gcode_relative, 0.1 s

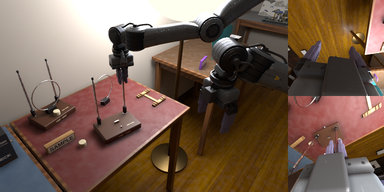R 607 -460 226, 0 0 -100, -100 2 0, 16. L 462 -37 280, 0 0 -100, 0 -100 0, 94. Base. Camera 861 321 698, -35 -75 -56, -91 42 0

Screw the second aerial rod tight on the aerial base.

T1 G91 G1 X-0.3 Y-0.1 Z0.1 A0.1 B0.1 C11.0 S16.0
